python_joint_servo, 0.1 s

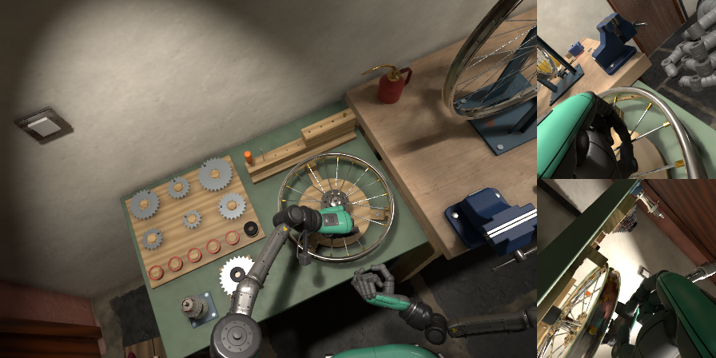R joints 57 34 -111 105 -76 -51 40, 435 59 97, 98 16 8, -16 99 5, 6, tips 18 31 107, 18 62 108, 6 44 74, -10 40 66, -21 39 59. L joints 87 37 -110 68 -29 53 92, 528 100 82, -3 -21 -98, -2 98 -21, 0, tips 18 -38 106, 19 -51 108, 7 -45 65, -10 -43 57, -22 -42 52. Torso joints 330. Base. Camera 246 221 1181, 40 6 -91, -12 -99 -11
right.servo_j([0.999, 0.587, -1.931, 1.837, -1.318, -0.897, 0.692])
right.gripper.move(0.006)
right.move_thumb(0.018, 0.031, 0.107)
right.move_index(0.018, 0.062, 0.108)
right.move_middle(0.006, 0.044, 0.074)
right.move_ring(-0.010, 0.040, 0.066)
right.move_little(-0.021, 0.039, 0.059)
left.servo_j([1.520, 0.641, -1.922, 1.186, -0.515, 0.917, 1.613])
left.gripper.move(0.000)
left.move_thumb(0.018, -0.038, 0.106)
left.move_index(0.019, -0.051, 0.108)
left.move_middle(0.007, -0.045, 0.065)
left.move_ring(-0.010, -0.043, 0.057)
left.move_little(-0.022, -0.042, 0.052)
torso.move(0.330)
base.move(0.000, 0.000, 0.000)

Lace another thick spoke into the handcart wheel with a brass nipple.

right.servo_j([1.182, 0.761, -1.907, 2.052, -1.125, -0.663, 0.774])
right.move_ring(-0.010, 0.040, 0.065)
left.servo_j([1.494, 0.589, -1.899, 1.052, -0.506, 1.085, 1.496])
left.move_thumb(0.018, -0.042, 0.104)
left.move_index(0.019, -0.049, 0.106)
left.move_little(-0.021, -0.041, 0.052)
